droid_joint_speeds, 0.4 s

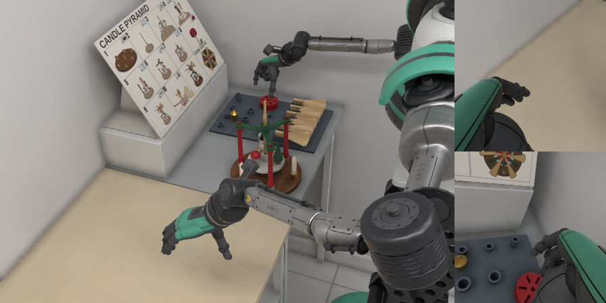R joints 12 42 -11 75 28 -46 51, 532 -454 97, 19 22 -96, 76 -65 0, 53, tips 15 0 124, 15 93 126, 6 44 74, -10 40 66, -22 39 59. L joints 63 92 -86 122 49 -41 49, 405 358 227, -1 -1 -100, -100 0 1, 96, tips 15 12 123, 21 -106 124, 4 -106 125, -13 -107 122, -28 -104 102. Torso joints 442. Base. Camera 45 1028 1075, 31 -72 -62, -93 -35 -6

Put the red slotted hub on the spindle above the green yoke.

[0.04, -0.11, 0.00, -0.41, -0.03, 0.31, -0.05, 0.45, 0.000, 0.000, 0.000, 0.000, 0.000, 0.000, 0.000, 0.000, 0.000, 0.000, 0.000, 0.000, 0.000, 0.000, 0.000, 0.00, 0.00, 0.00, 0.00, 0.00, 0.00, 0.00, 0.00, 0.000, 0.000, 0.000, 0.000, 0.000, 0.000, 0.000, 0.000, 0.000, 0.000, 0.000, 0.000, 0.000, 0.000, 0.000, 0.000, 0.000, 0.000, 0.000]
